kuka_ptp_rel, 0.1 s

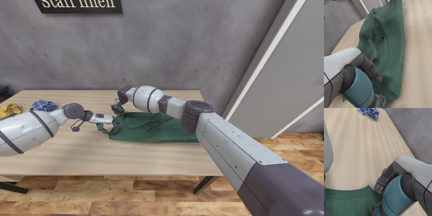R joints 91 -4 -84 57 68 -48 1, 786 329 840, -1 -1 -100, 50 86 -1, 30, tips 21 33 153, 30 83 154, 6 84 155. L joints 61 69 -54 103 96 -50 -43, 627 345 841, 0 -2 -100, -47 88 -1, 30, tips 21 -33 154, 30 -83 155, 6 -83 155. Torso joints 483. Base. Head 0 43. Camera 197 0 1452, 73 0 -68, 0 -100 0

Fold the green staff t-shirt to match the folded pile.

R: PTP_REL {A1 0.84, A2 -0.28, A3 -1.09, A4 -1.33, A5 3.78, A6 0.51, A7 -4.09}
R: GRIP(30.1)
L: PTP_REL {A1 -0.02, A2 -0.30, A3 0.21, A4 -0.57, A5 1.63, A6 -1.13, A7 -2.62}
